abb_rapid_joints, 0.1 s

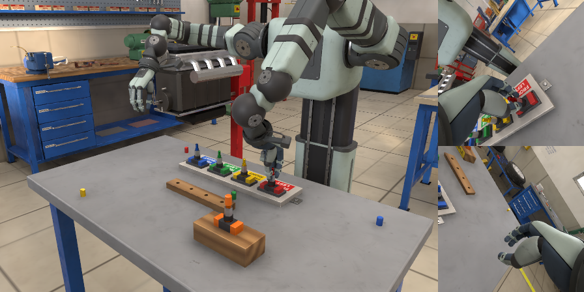R joints 156 87 34 124 62 5 -69, 431 -349 154, 0 1 -100, 97 26 0, 22, tips 12 22 104, 20 56 105, 5 57 105, -8 34 55. L joints 120 -9 2 87 -33 -66 -137, 413 110 60, 0 0 -100, 99 16 0, 6, tips 13 -31 104, 21 -50 105, 5 -49 105, -9 -36 47. Torso joints 767. Base. Camera 1074 538 411, -70 -63 -34, -67 74 0
T_ROB_R: MoveAbsJ [156.1,86.8,34.4,123.7,62.4,4.9,-69.0], vmax, fine, tool0;
T_ROB_R: g_MoveTo 21.8;
T_ROB_R: Set_thumb [12.1,22.2,104.3];
T_ROB_R: Set_index [19.6,56.3,104.9];
T_ROB_R: Set_middle [5.2,56.8,105.0];
T_ROB_R: Set_ring [-8.5,33.6,55.0];
T_ROB_L: MoveAbsJ [119.9,-8.8,1.6,86.6,-32.6,-65.7,-137.3], vmax, fine, tool0;
T_ROB_L: g_MoveTo 6.0;
T_ROB_L: Set_thumb [12.9,-31.0,104.1];
T_ROB_L: Set_index [20.6,-50.1,105.0];
T_ROB_L: Set_middle [5.4,-49.1,104.5];
T_ROB_L: Set_ring [-8.5,-35.8,47.2];
Set_torso [766.7];
Set_base [0.0,0.0,0.0];

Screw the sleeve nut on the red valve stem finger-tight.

T_ROB_R: MoveAbsJ [156.1,86.9,34.4,123.7,62.5,4.9,-69.0], vmax, fine, tool0;
T_ROB_R: Set_thumb [11.8,21.6,104.3];
T_ROB_R: Set_index [20.1,56.5,104.8];
T_ROB_R: Set_middle [5.2,57.2,105.0];
T_ROB_R: Set_ring [-8.5,33.5,54.6];
T_ROB_L: MoveAbsJ [120.0,-9.0,1.5,86.8,-32.4,-65.6,-137.2], vmax, fine, tool0;
T_ROB_L: g_MoveTo 9.5;
T_ROB_L: Set_thumb [12.9,-28.8,104.3];
T_ROB_L: Set_index [20.5,-52.1,105.1];
T_ROB_L: Set_middle [5.4,-50.1,104.5];
T_ROB_L: Set_ring [-8.5,-35.8,47.1];
Set_base [0.1,0.0,0.0];
